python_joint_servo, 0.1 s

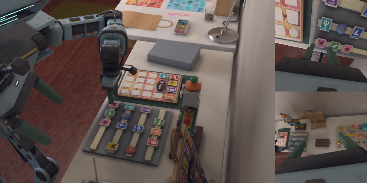R joints -15 142 75 75 118 -73 10, 610 -209 452, 54 36 -76, 50 -87 -5, 110. L joints 103 67 -74 129 87 -96 78, 391 297 65, -1 1 -100, 29 -96 -1, 45. Torso joints 387. Base. Camera 1055 -569 951, -42 66 -62, 85 53 -1
right.servo_j([-0.260, 2.470, 1.304, 1.316, 2.067, -1.266, 0.167])
right.gripper.move(0.110)
left.servo_j([1.803, 1.178, -1.285, 2.257, 1.526, -1.677, 1.361])
left.gripper.move(0.045)
torso.move(0.387)
base.move(0.000, 0.000, 0.000)

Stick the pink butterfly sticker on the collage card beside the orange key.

left.servo_j([1.795, 1.180, -1.289, 2.255, 1.518, -1.669, 1.357])
